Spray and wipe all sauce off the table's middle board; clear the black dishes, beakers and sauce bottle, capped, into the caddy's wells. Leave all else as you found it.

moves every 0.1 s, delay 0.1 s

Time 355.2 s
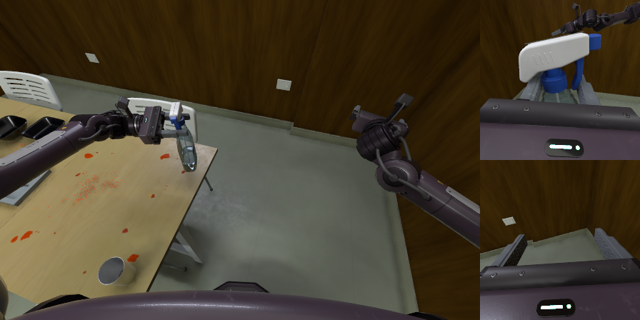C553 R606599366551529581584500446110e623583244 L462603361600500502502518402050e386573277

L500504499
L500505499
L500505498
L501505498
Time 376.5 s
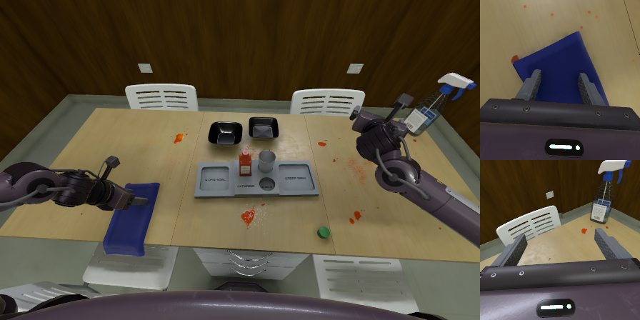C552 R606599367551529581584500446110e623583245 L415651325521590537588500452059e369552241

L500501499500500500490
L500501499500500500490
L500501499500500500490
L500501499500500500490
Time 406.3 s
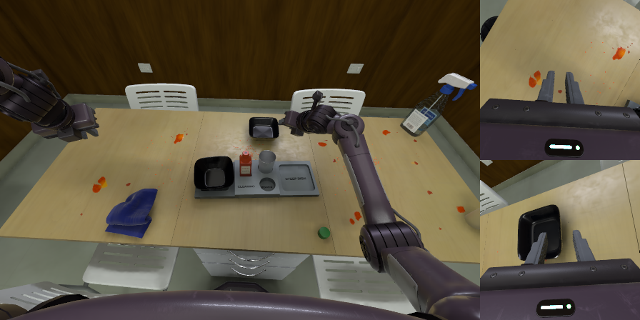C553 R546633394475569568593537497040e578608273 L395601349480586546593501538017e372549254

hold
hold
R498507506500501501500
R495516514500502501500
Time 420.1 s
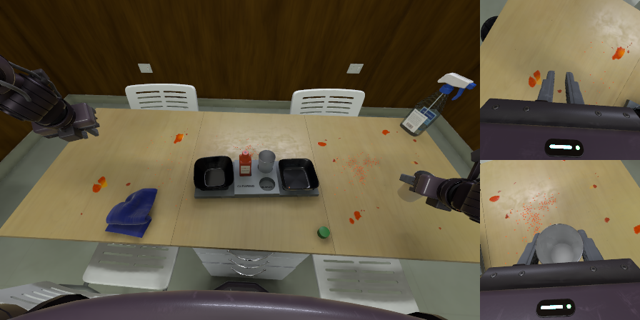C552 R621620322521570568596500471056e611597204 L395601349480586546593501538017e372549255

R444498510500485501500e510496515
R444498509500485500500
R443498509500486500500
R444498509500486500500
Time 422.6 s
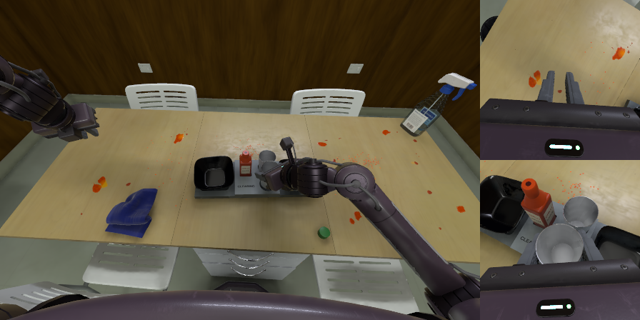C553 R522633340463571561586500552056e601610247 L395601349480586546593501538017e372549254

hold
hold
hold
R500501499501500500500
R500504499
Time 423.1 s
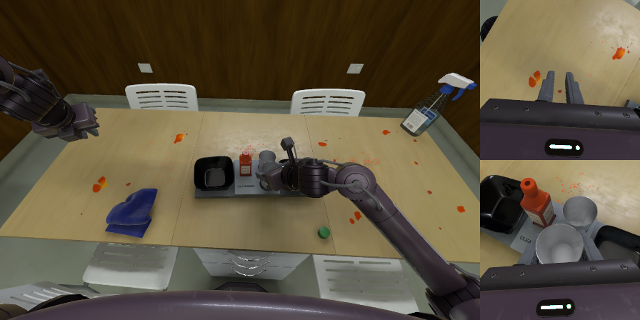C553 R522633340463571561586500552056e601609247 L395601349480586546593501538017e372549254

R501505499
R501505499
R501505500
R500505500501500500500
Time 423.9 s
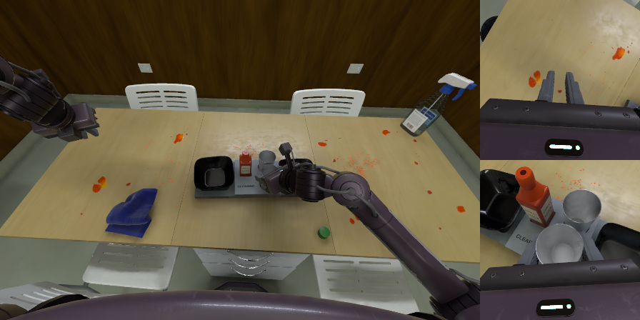C553 R522638340463570562586499552056e602610245 L395601349480586546593501538017e372549254

R501505499
R501505499
R501503499
R501501499
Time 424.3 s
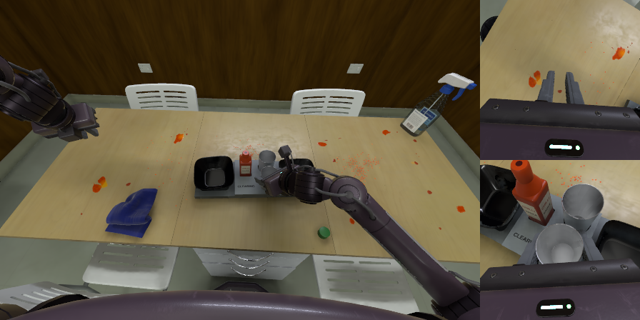C553 R522640340463570562586500552056e602610244 L395601349480586546593501538017e372549254

hold
hold
R501500499500500500516
hold
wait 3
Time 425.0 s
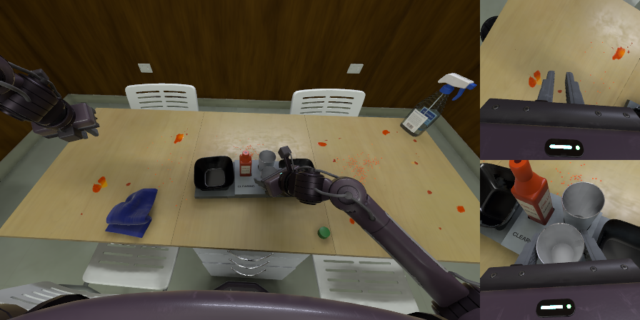C553 R522641340463570562586500552068e602610243 L395601349480586546593501538017e372549254

hold
R502495496
R506487489
R511481483
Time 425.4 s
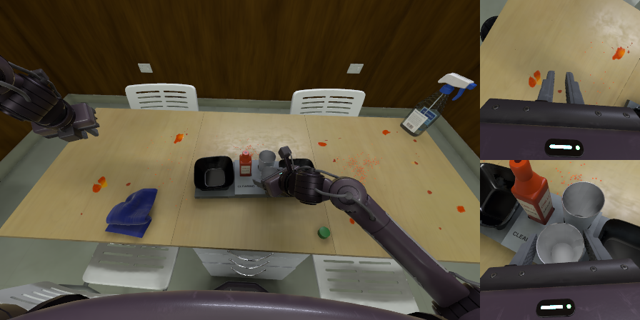C553 R522640339463570562586500552072e603610243 L395601349480586546593501538017e372549254

R513477479
R514474478499499500500
R515474476498498499500
R516478476496495497500
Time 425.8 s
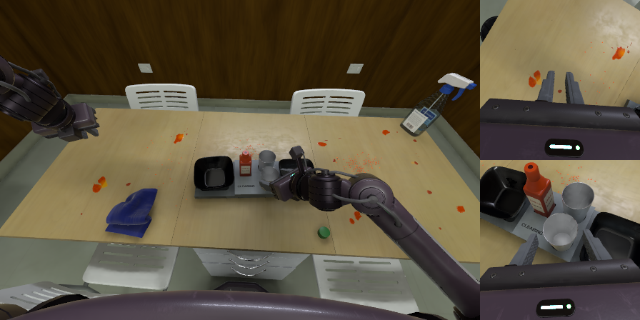C553 R527630331463570561585500552072e608605240 L395601349480586546593501538017e372549254

R516485477492491495500e515480518
R518492477490489493497e518471523
R521497477489488491500e521464520
R524499476488487490500e520462516
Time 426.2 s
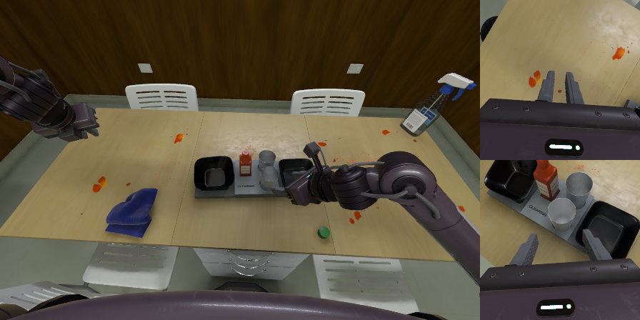C553 R534624321462578550579499562072e616596245 L395601349480586546593501538017e372549254

R525501476489487490497e516464511
R525503476490487490495e513468507
R524505477490487489500e512467508
R524506478490487489497e510464509
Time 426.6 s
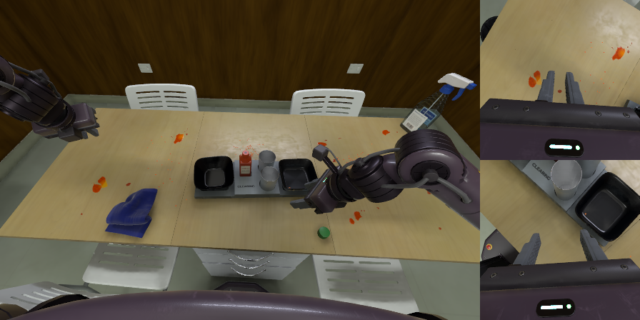C553 R544624311467590529565499576064e623580249 L395601349480586546593501538017e372549254

R525507479491487489500e508463507
R525510480492488488500e505465509
R524513480493488487500e502470511
R521516482494487487500e499478513
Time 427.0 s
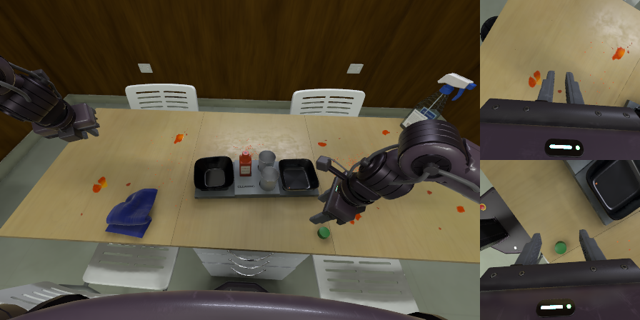C553 R554628302480597511550500587061e627564252 L395601349480586546593501538017e372549254

R518519485494488488500e495482518
R514522490495490489500e493488521
R509523494497493492500e493494518
R504517496499496496500
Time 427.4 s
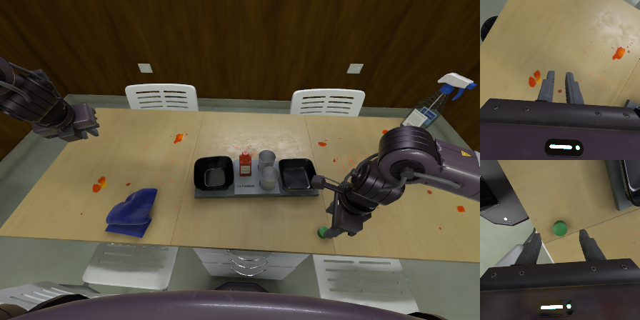C553 R562636296496600501534500594061e626556259 L395601349480586546593501538017e372549254

R502508498
R501502498
hold
hold
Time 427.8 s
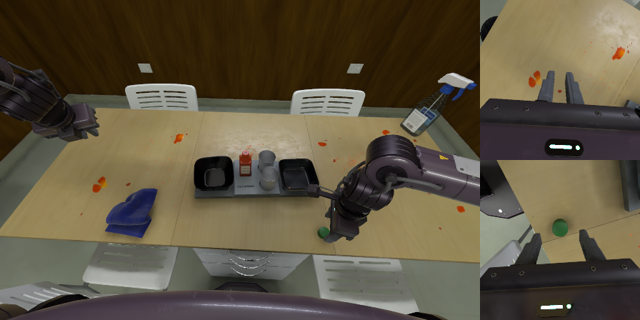C553 R563641295500600500530500595061e625556261 L395601349480586546593501538017e372549254

hold
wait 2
R499500499
hold
hold
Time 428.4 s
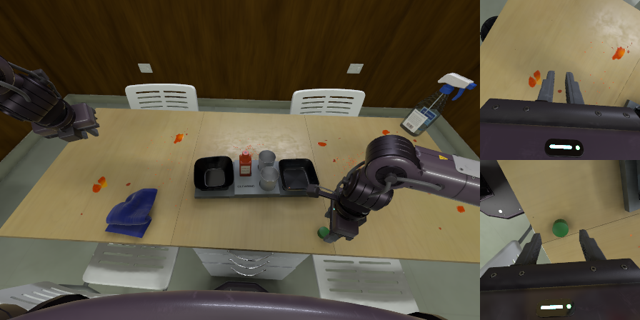C553 R563641295500600500531500595061e625556261 L395601349480586546593501538017e372549254

hold
R502506499e499497502
R503513499e498497503
R502519499e497503504
R501521498500500500484e498505504
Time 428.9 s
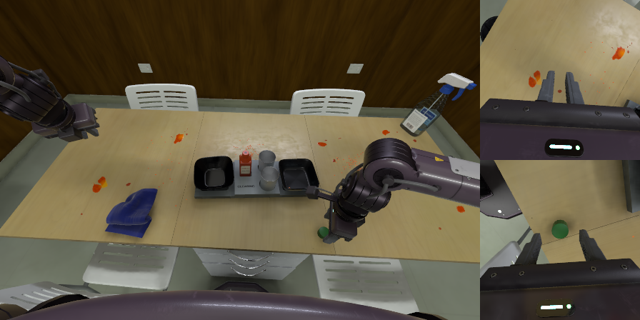C553 R563644295500600500531500595061e625555261 L395601349480586546593501538017e372549254

R501518498e498506503
R501513499
R500507499
R500502499
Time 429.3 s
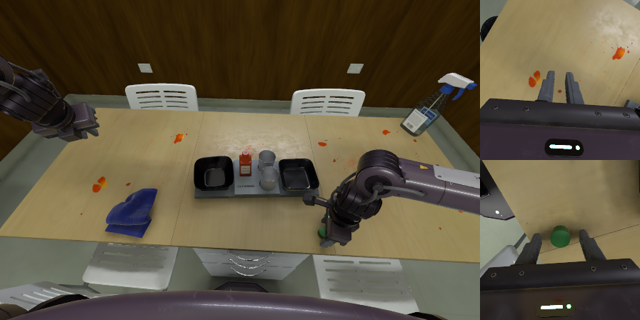C553 R563652295500600499531501595061e624557262 L395601349480586546593501538017e372549254

hold
hold
R500499499500500500460
R500499499500500500460
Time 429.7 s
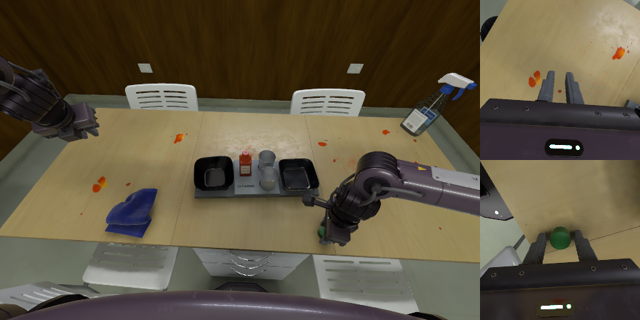C553 R563652295500600500531500595045e624558262 L395601349480586546593501538017e372549254

R500499499500500500469
R501500499
hold
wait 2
R500487500
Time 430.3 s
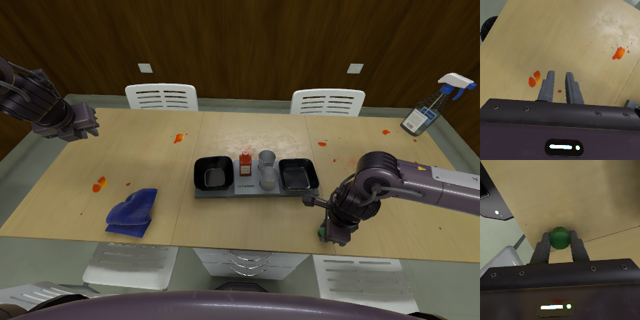C553 R563652295500600499531500595030e624558262 L395601349480586546593501538017e372549254

R498474501500499500500e500488502
R492464506500495500500e495476510 Le501500503
R485458513500490500500e489467520
R478459520500486500500e479461529
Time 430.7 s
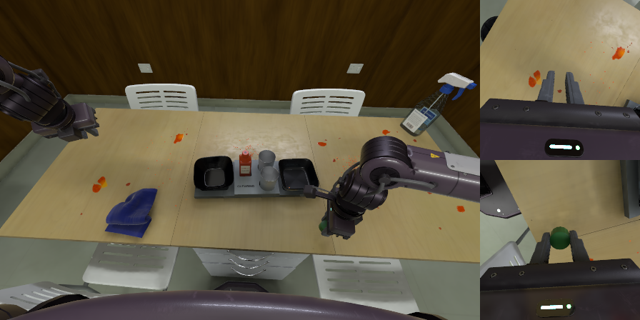C553 R561640297500600500526500597030e623552264 L395601349480586546593501538017e372549254

R471464526500483500500e472457533
R468469530500481500500e465456533
R467473531500481500500e462462530
R465475531500482500500e462473527
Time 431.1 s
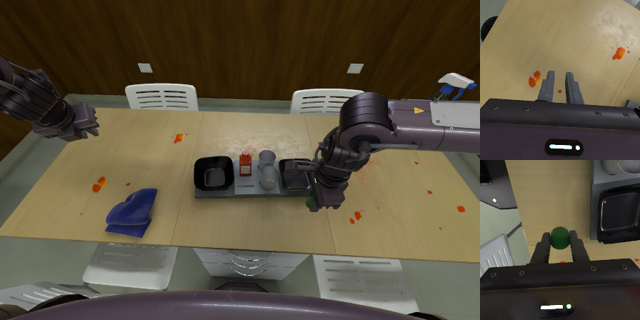C553 R548625309501600500499500600030e613534277 L395601349480586546593501538017e372549254

R464477532501482501500e461483525
R464479533501481501500e459481521
R464480533500481501500e455478518
R464482534501482500500e454483516
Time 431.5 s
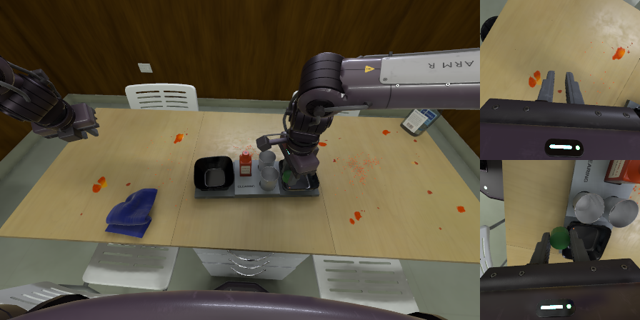C553 R532616324500600500471500596030e596523287 L395601349480586546593501538017e372549254

R463484534501482500500e453489515
R462487535501482501500
R463492535501482501500
R469503529500484500500
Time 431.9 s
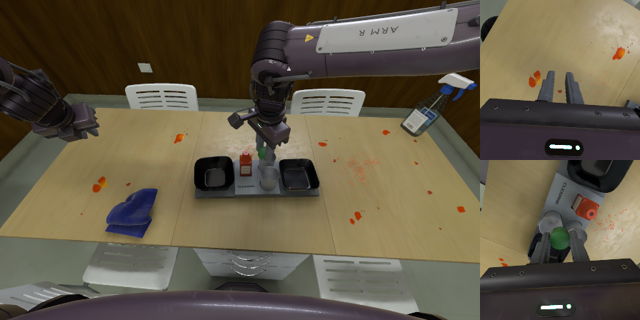C553 R516609339500600500446500584030e575518294 L395601349480586546593501538017e372549254

R475513523500488500500
R485519514501493501500
R494520505501497501500
R501512501
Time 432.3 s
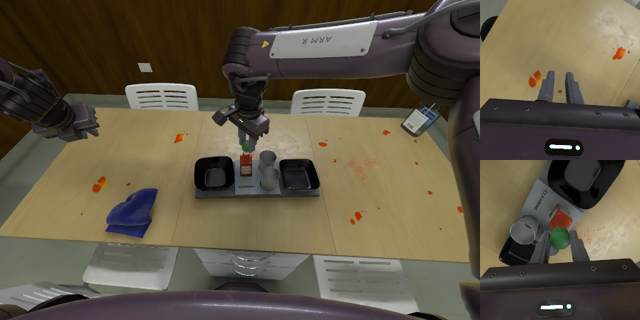C553 R506615348500600500434500575030e560522298 L395601349480586546593501538017e373549254

R502504499
R501500498
hold
hold
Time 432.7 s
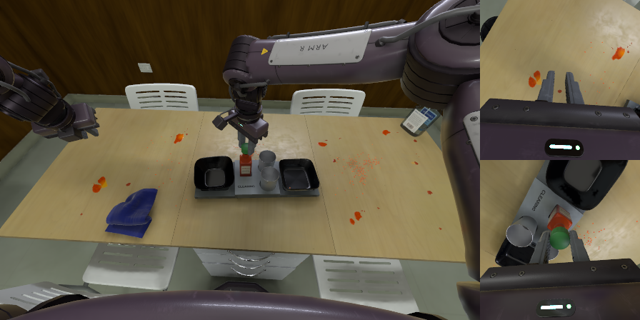C553 R506618349500600500433500575030e559524299 L395601349480586546593501538017e372549254

hold
hold
R502499498
hold
hold
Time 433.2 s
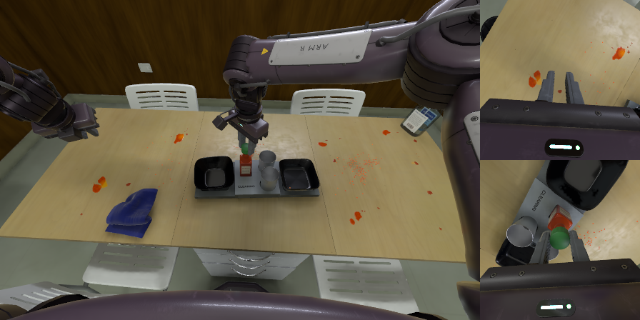C553 R506618348500600500433500575030e559524299 L395601349480586546593501538017e372549254

hold
R501499499500478500500
R501499499500456500500
R501499499501448500500
R501499498501448500500
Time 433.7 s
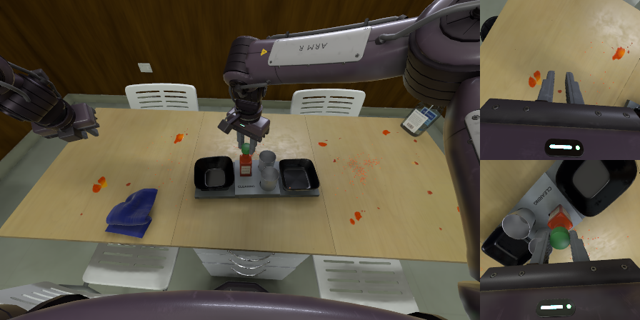C553 R506618348500600500413500549030e558522298 L395601349480586546593501538017e372549254

R501499499500448500500
R501499499500448500500e493496498
R501499499500448501500e498500500
R501499499500452501500e499502501
